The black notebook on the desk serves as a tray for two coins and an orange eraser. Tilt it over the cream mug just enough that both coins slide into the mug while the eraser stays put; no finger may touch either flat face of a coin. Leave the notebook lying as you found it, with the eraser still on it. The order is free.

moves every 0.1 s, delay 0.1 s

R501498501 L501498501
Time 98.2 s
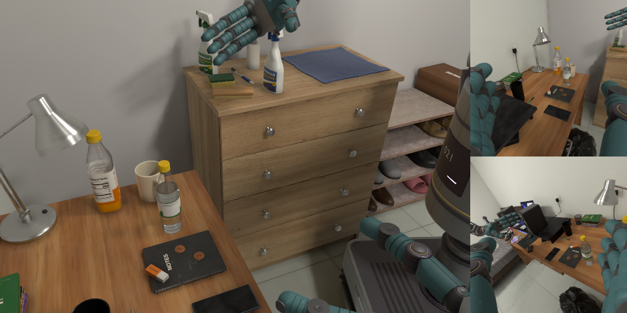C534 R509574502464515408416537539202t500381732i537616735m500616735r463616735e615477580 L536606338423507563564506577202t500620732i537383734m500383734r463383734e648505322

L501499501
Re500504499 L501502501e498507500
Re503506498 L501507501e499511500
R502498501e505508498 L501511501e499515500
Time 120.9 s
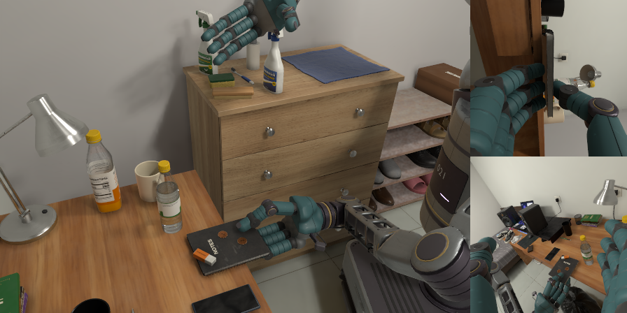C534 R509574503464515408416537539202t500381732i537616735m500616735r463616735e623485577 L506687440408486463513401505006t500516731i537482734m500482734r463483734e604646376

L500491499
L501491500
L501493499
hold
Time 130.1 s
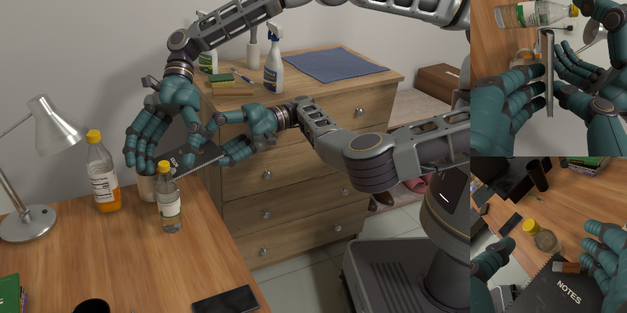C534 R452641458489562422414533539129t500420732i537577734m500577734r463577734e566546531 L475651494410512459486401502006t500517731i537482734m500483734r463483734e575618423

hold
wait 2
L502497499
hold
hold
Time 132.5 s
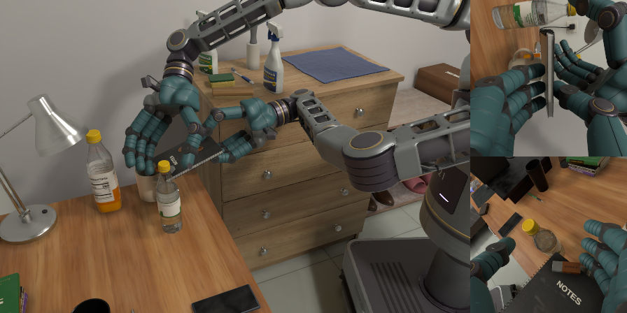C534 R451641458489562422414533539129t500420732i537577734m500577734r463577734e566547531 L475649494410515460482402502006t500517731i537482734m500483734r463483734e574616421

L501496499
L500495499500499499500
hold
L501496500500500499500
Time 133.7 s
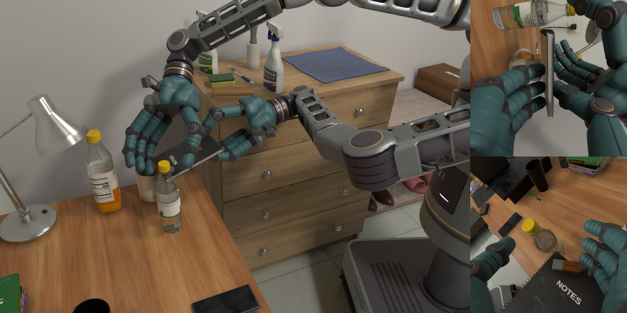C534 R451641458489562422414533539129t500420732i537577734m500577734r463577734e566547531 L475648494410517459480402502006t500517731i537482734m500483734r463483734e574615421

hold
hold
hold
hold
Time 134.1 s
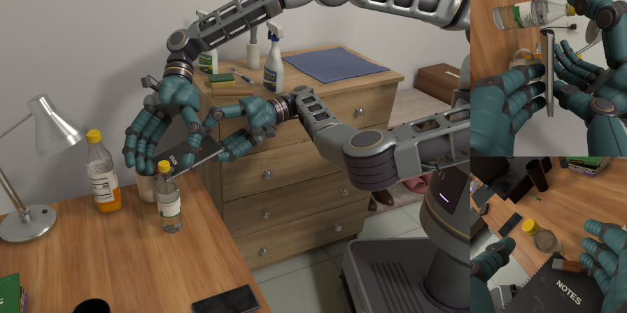C534 R451641458489562422414533539129t500420732i537577734m500577734r463577734e566546531 L475648494410517459480402502006t500517731i537482734m500483734r463483734e574615421

R501499499 L501497499
L501496499500500499500
L500495499
L500495499500500499500
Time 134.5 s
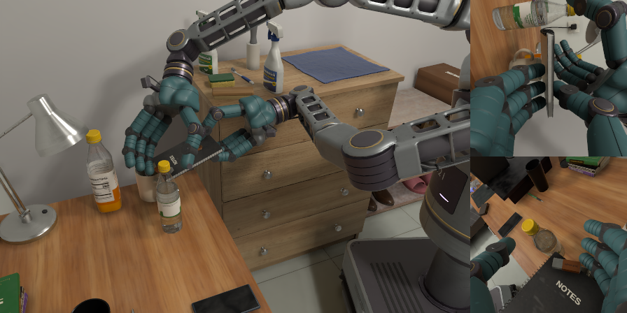C534 R451641458489562422414534539129t500420732i537577734m500577734r463577734e566547531 L475648494410518460479402502006t500517731i537482734m500483734r463483734e574615421

hold
hold
hold
hold
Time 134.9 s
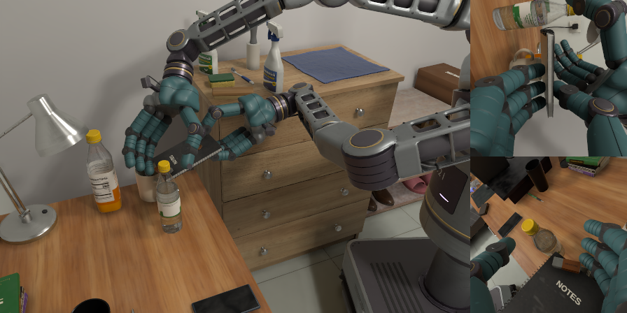C534 R451641458489562422414533539129t500420732i537577734m500577734r463577734e566547531 L474647494411520460478402502006t500517731i537482734m500483734r463483734e573615421

hold
hold
hold
hold
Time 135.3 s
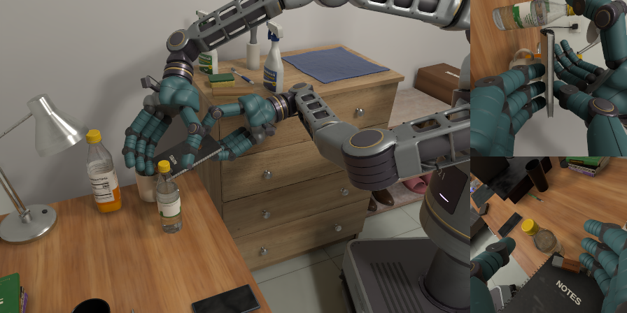C534 R451641458489562422414533539129t500420732i537577734m500577734r463577734e566547531 L474647494411519460478402502006t500517731i537482734m500483734r463483734e573615421

hold
hold
L501497500
L501496500500500499500
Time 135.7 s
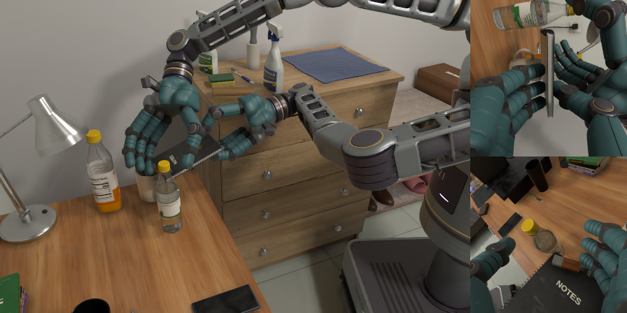C534 R451641458489562422414533539129t500420732i537577734m500577734r463577734e566547531 L474647494411519460478402502006t500517731i537482734m500483734r463483734e573615421

L501495499
L501495499500500499500
hold
hold
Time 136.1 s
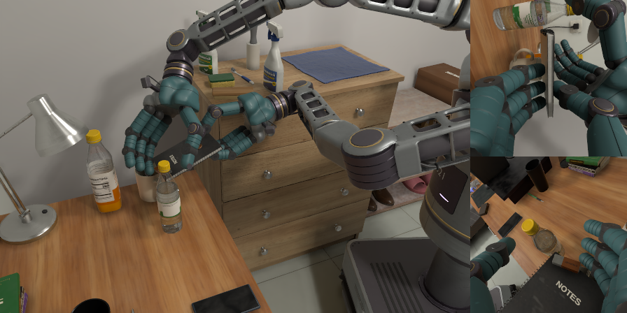C534 R451641458489562422414533539129t500420732i537577734m500577734r463577734e566547531 L474647494411521460476403501006t500517731i537482734m500483734r463483734e573614421

hold
hold
hold
hold
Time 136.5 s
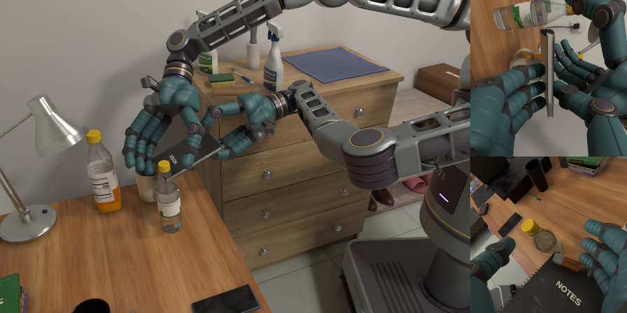C534 R451641458489562422414533539129t500420732i537577734m500577734r463577734e566547531 L474647494411521460476403501006t500517731i537482734m500483734r463483734e573614421

hold
L501497499
hold
hold
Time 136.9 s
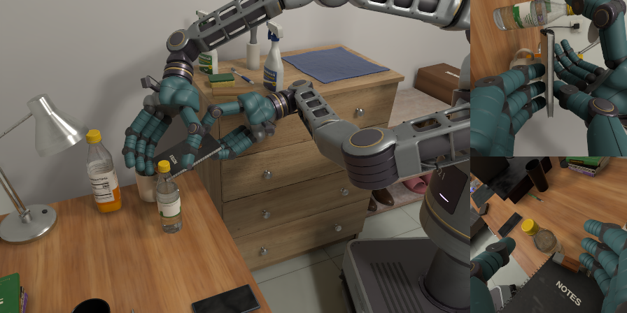C534 R451641458489562422414533539129t500420732i537577734m500577734r463577734e566547531 L474647494411521460476403501006t500517731i537482734m500483734r463483734e573614421

hold
L500497499
L500496499499500499500
hold
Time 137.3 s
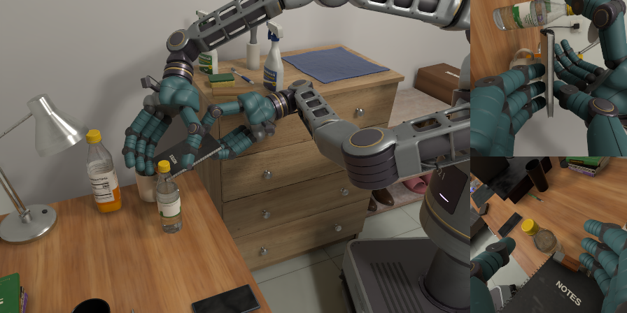C534 R451641458489562422414533539129t500420732i537577734m500577734r463577734e566547531 L474647494411521460476403501006t500517731i537482734m500483734r463483734e573614421

L501495499500500499500
hold
hold
hold
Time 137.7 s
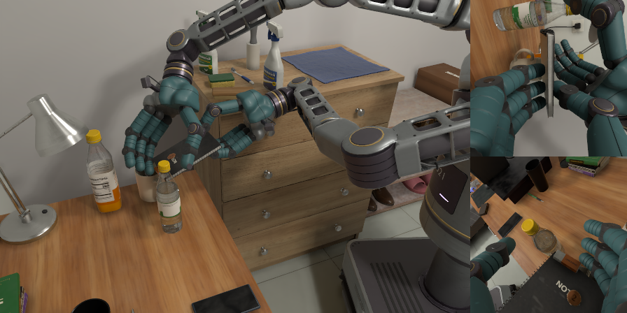C534 R451641458489562422414533539129t500420732i537577734m500577734r463577734e566547531 L474646494412523460474403501006t500517731i537482734m500483734r463483734e573613421

hold
hold
hold
hold
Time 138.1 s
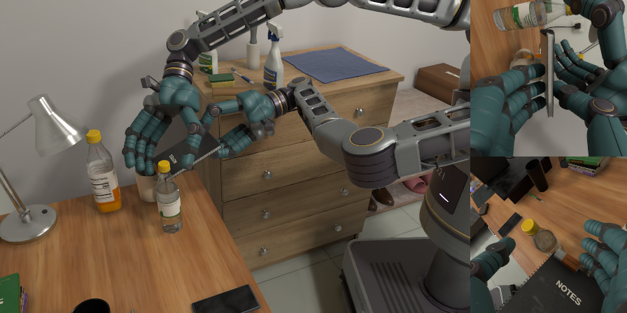C534 R451641458489562422414533539129t500420732i537577734m500577734r463577734e566547531 L474646494412523460474403501006t500517731i537482734m500483734r463483734e573613421

hold
hold
hold
hold
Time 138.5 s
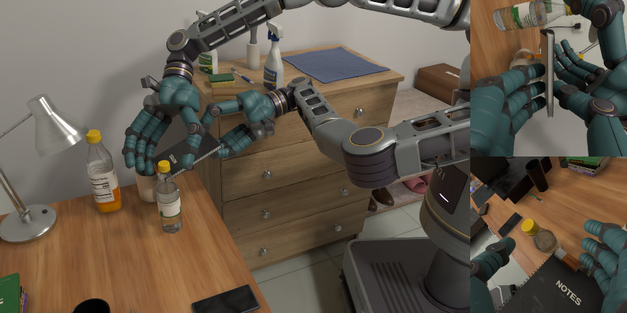C534 R451641458489562422414533539129t500420732i537577734m500577734r463577734e566547531 L474646494412523460474403501006t500517731i537482734m500483734r463483734e573613421

L502504500499500505500
L503511499499500509500
L503517499498500512500
L502517499498500513500
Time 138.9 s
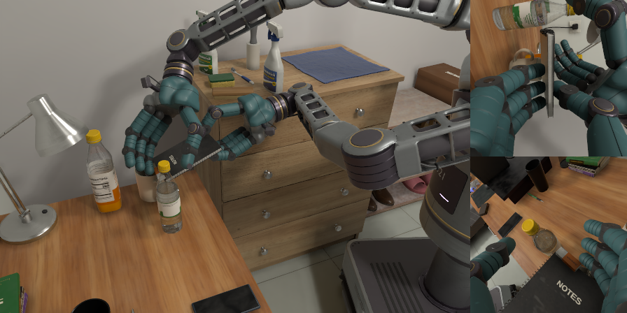C534 R451641458488562422414533539129t500420732i537577734m500577734r463577734e566547531 L474648494410518459480402502006t500517731i537482734m500483734r463483734e574615421

L501517499498500513500
L501516499498501512500
L500514499498501511500
L499513498498501510500
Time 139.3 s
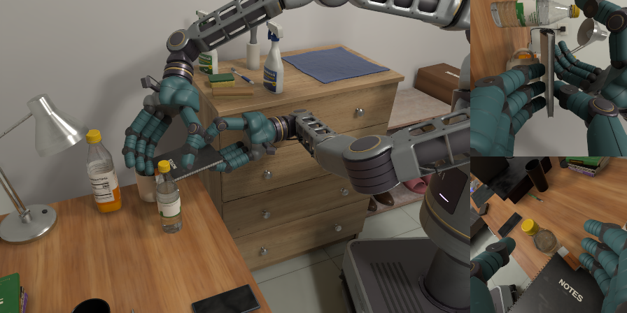C534 R451641458488562422414533539129t500420732i537577734m500577734r463577734e566547531 L474656494409499459499400504006t500517731i537482734m500483734r463483734e577622426

L498511498498500508500
L498509498499500506500
L499505499499500504500
L500502498499501502500
